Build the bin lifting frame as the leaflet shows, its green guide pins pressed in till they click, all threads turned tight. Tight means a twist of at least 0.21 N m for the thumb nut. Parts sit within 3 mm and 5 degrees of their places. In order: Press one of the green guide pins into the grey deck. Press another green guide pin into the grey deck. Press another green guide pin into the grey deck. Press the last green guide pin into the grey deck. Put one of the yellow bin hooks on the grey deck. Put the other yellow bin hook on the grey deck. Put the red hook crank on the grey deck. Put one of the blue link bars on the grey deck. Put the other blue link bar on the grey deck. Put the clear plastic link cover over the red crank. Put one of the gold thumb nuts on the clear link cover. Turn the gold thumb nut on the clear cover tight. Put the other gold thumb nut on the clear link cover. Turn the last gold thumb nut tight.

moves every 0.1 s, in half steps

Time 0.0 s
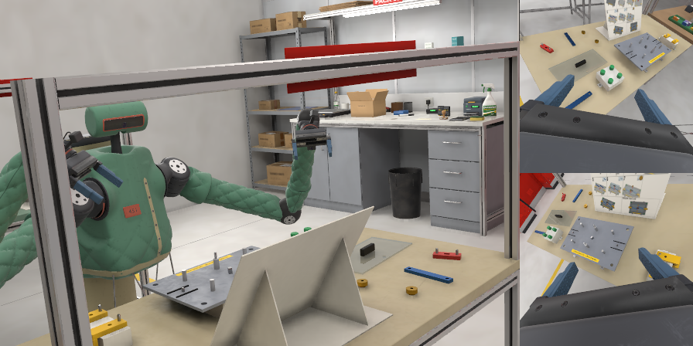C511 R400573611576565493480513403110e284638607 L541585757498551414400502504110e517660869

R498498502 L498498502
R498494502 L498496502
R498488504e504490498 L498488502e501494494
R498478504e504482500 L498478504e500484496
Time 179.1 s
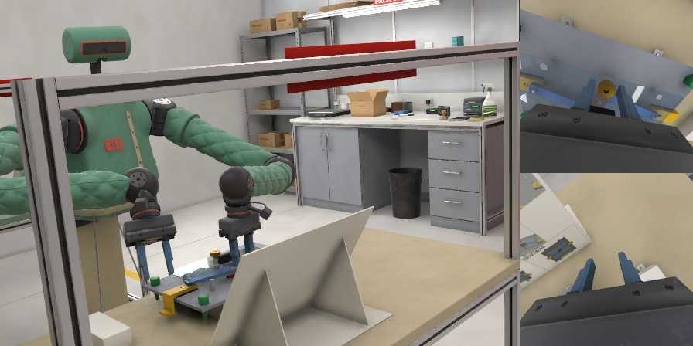C511 R436611554521584450408500462043e299557572 L479630619500600500432500427040e508593741

hold
L500498504500502500460
hold
hold
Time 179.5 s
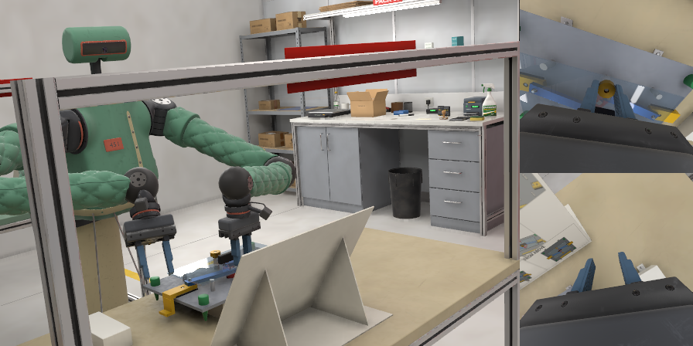C511 R436611554521584450407500462043e299557572 L479630619500600500432500427027e508593741

hold
L500496504500502500500
L500496504500534500500
L500496504500576500500
L500496504500600500500
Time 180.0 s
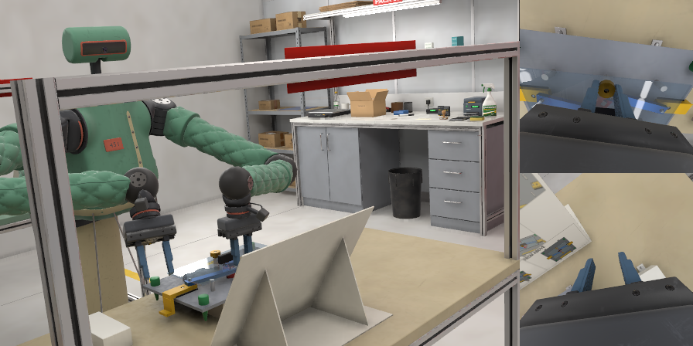C511 R436611554521584450407500462043e299557572 L479630619500600500415500448027e509590742

L498496502500606500500
L498496502500606500500
L498496502500604500500e503474488
L498496504500606500500
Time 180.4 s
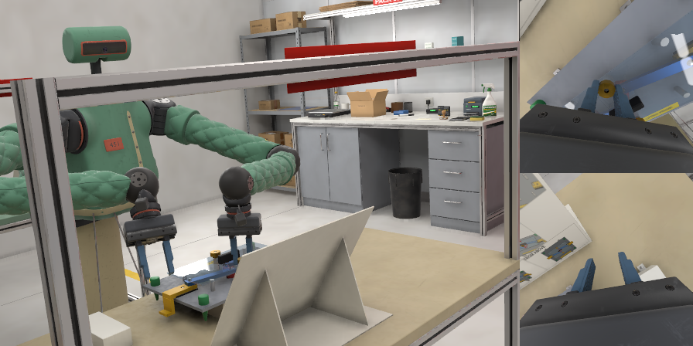C511 R437611554521584450408500462043e299557572 L479630619500600500403500523027e512582741

L498496504500606500500
L498496504500606500500
L498496504500604500500
L496496504500606500500
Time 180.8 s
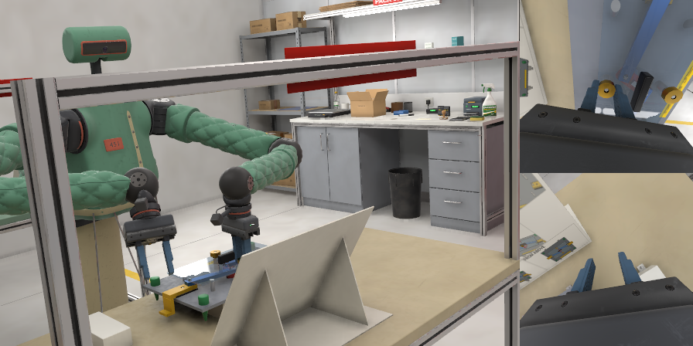C511 R436611554521584450408500462043e299557572 L479630619500600500439500579027e514576741

L496496504500604500500e497488486
L496496504500604500500
L496496504500604500500
L496496504500604500500
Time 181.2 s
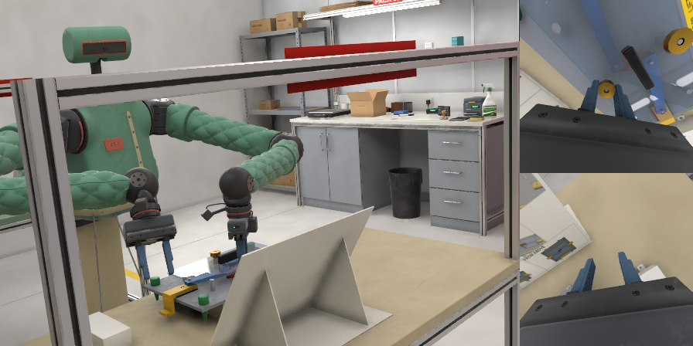C511 R436611554521584450407500462043e299557572 L479630619500600500521500598027e515571741

L496496504500606500500
L496496504500604500500
L497496506500606500500
L497496506500606500500
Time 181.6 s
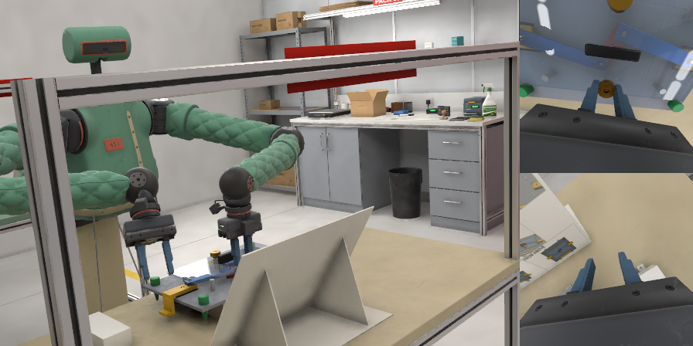C511 R436611554521584450407500462043e299557572 L479630619500600500585500553027e516566740

L497496506500600500500
L497496506500570500500
L499496506500530500500
hold
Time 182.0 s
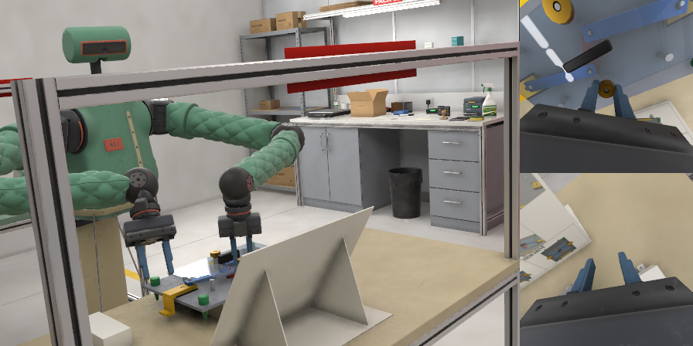C511 R436611554521584450407500462043e299557572 L479630619500600500600500506027e517564740

hold
L499496506500498500513
hold
hold
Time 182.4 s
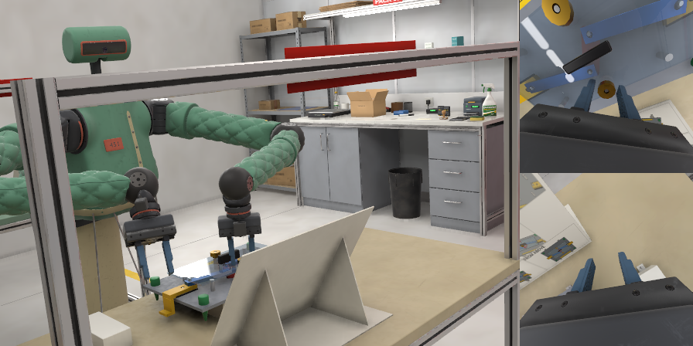C511 R436611554521584450408500462043e299557572 L479630619500600500600500506040e517564740

hold
L498498502500496500500
L498498502500466500500
L498496502500426500500
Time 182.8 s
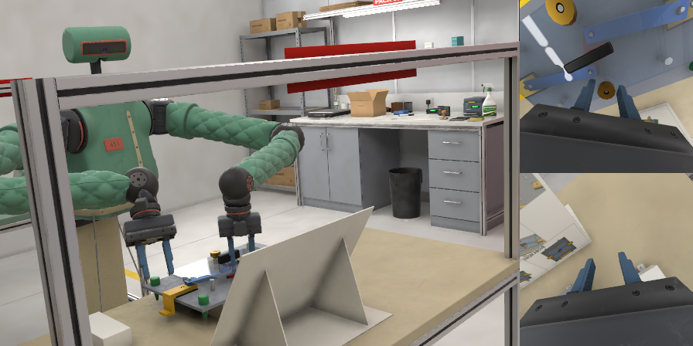C511 R436611554521584450408500462043e299557572 L479630619500600500600500510040e517564740

L500496502500402500500e489530493
L500498502500394500500
L500498504500398500500
L498496504500398500500
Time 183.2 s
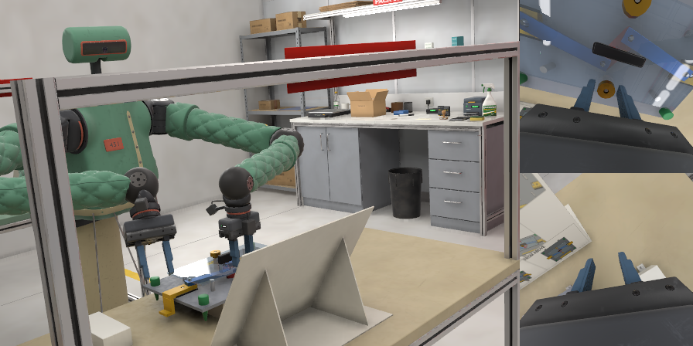C511 R436611554521584450408500462043e299557572 L479630619500600500561500579040e516569741

L498498504500398500500
L498496502498398500500
L500496502498398498500
L500498502500398500500e485532489
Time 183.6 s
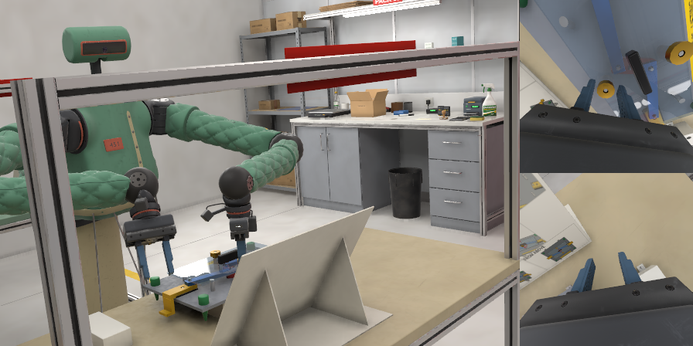C511 R436611554521584450408500462043e299557572 L479630619500600500489500599040e515573741

L498498502500398500500
L498498504500394500500
L498496504500396500500
L500496502500398500500
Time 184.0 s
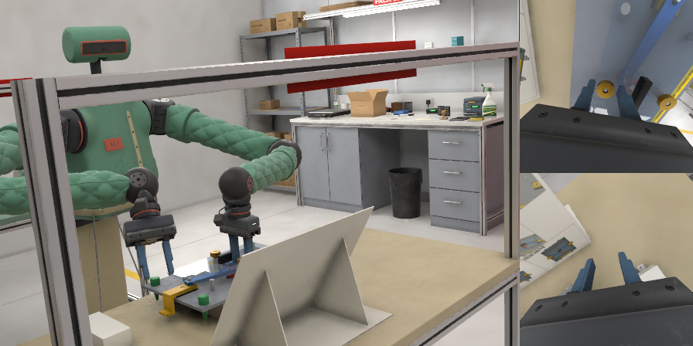C511 R436611554521584450408500462043e299557572 L478630619500600500429500571040e514579741

L500496502500398500500e483534490
L498498504500398500500
L500498504500396498500
L500498502500396498500
